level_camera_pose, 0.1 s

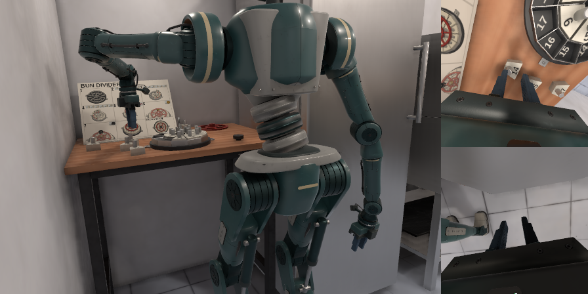R 535 689 1090, -11 97 22, 90 0 43, 30. L -371 164 1205, 1 100 -1, 58 -1 -82, 30. Base. Camera 1131, -1 22 98, 100 4 0
R634672522489597522590500543030 L407541551501600499558499418030 B500500500

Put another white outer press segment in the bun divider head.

L404543553500600500557500418030
